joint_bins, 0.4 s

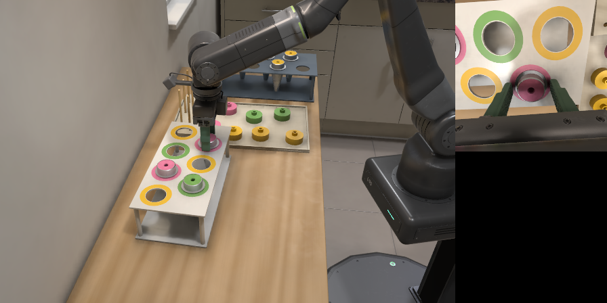R joints 4 40 74 0 66 13, 604 -107 115, 0 0 -100, -29 -96 0, 58. Torso joints 451. Base. Camera 695 778 737, -12 -79 -60, -99 16 -1

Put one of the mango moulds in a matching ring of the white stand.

133 120 127 128 137 123 135 128 128 128 128
